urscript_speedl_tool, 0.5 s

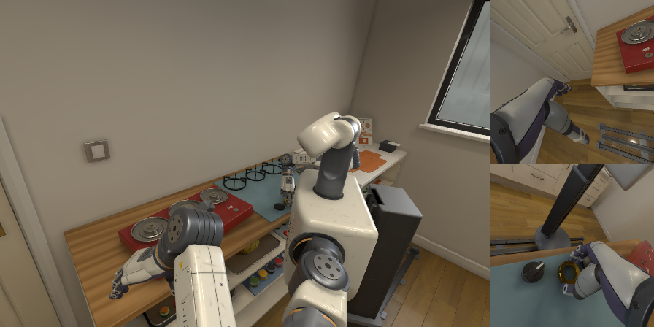R 285 732 1111, 0 100 0, -4 0 -100, 47, tips 15 15 124, 24 78 125, 6 77 125, -10 40 59, -21 40 54. L -163 463 343, 0 100 0, 97 0 -22, 96, tips 15 12 123, 21 -106 124, 4 -106 125, -13 -107 122, -28 -104 102. Base. Camera 754, 3 42 91, 100 -6 0

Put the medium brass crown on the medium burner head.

speedl(in_tool([-0.024, 0.016, -0.080, 0.00, 0.00, 0.00]), a=5) # right
rq_move(167) # right
set_thumb([0.001, 0.006, -0.003]) # right
set_index([0.000, -0.001, -0.002]) # right
set_middle([0.000, -0.001, -0.001]) # right
set_ring([0.000, 0.001, 0.007]) # right
set_little([-0.002, -0.002, 0.004]) # right
speedl(in_tool([0.000, 0.000, 0.000, 0.00, 0.00, 0.00]), a=5) # left
rq_move(0) # left
set_thumb([0.000, 0.000, 0.000]) # left
set_index([0.000, 0.000, 0.000]) # left
set_middle([0.000, 0.000, 0.000]) # left
set_ring([0.000, 0.000, 0.000]) # left
set_little([0.000, 0.000, 0.000]) # left
set_base([0.000, 0.000, 0.000])
